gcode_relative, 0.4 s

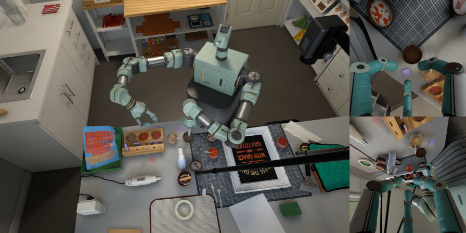R 528 -169 285, -15 62 -77, -93 18 32, 29, tips 0 -23 146, 20 11 146, -20 11 146. L 383 -9 109, 0 1 -100, 92 39 0, 46, tips 0 31 133, 27 -15 132, -27 -16 132. Base. Camera 945 308 1280, -43 -33 -84, -52 85 -7

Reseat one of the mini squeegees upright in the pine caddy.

T1 G91 G1 X0.0 Y0.0 Z0.0 A0.0 B0.0 C0.0 S29.4
T2 G91 G1 X-8.8 Y-64.0 Z-40.3 A0.3 B-0.1 C8.7 S46.2
